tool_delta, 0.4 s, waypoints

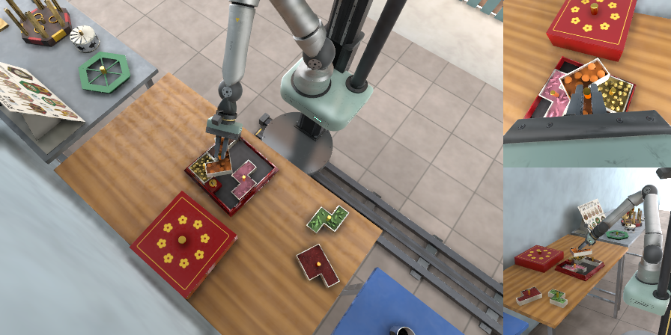R -108 995 470, -19 72 -67, -96 0 27, 12. Base. Camera 1141, 0 92 39, 100 0 0

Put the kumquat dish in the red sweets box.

R465415485535500464488 B500500500
